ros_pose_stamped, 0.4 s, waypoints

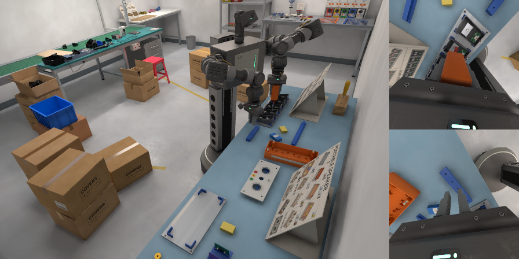R 448 -232 107, 0 0 -100, -100 3 0, 18. L 372 35 188, 0 0 -100, -70 -71 0, 42. Base. Camera 1306 -1150 931, -70 42 -57, 55 83 -6
right_pose: {position: {x: 0.4485, y: -0.2325, z: 0.1067}, orientation: {x: -0.698, y: 0.716, z: 0.000, w: 0.001}}
right_gripper: {position: 0.0177}
left_pose: {position: {x: 0.3722, y: 0.0355, z: 0.1878}, orientation: {x: -0.925, y: 0.379, z: 0.002, w: 0.001}}
left_gripper: {position: 0.0418}
base: {forward: 0.0000, left: 0.0000, turn_left: 0.000}

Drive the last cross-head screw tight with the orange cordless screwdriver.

right_pose: {position: {x: 0.4485, y: -0.2325, z: 0.1063}, orientation: {x: -0.698, y: 0.716, z: 0.000, w: 0.001}}
left_pose: {position: {x: 0.3722, y: 0.0352, z: 0.1936}, orientation: {x: -0.944, y: 0.330, z: -0.002, w: 0.004}}
left_gripper: {position: 0.0318}
